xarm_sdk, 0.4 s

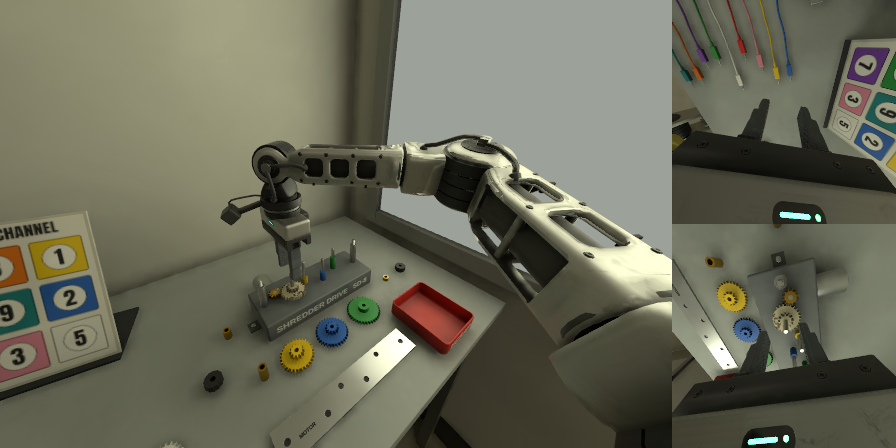R 490 -114 124, -1 0 -100, 98 20 -1, 42. L 382 366 182, 0 1 -100, 98 -21 0, 40. Base. Camera 122 -40 413, 79 -39 -47, -44 -90 0
right.set_servo_cartesian([490.4, -114.3, 124.1, -179.3, -0.3, 101.6])
right.set_gripper_position(323)
left.set_servo_cartesian([382.3, 366.2, 182.3, -179.8, -0.4, 78.1])
left.set_gripper_position(312)
base.move(0.0, 0.0, 0.0)

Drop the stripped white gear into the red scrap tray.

right.set_servo_cartesian([492.2, -116.6, 74.4, -179.7, 0.0, 101.6])
left.set_servo_cartesian([382.4, 366.1, 182.2, -179.8, -0.4, 78.1])
base.move(0.1, 0.0, 0.0)
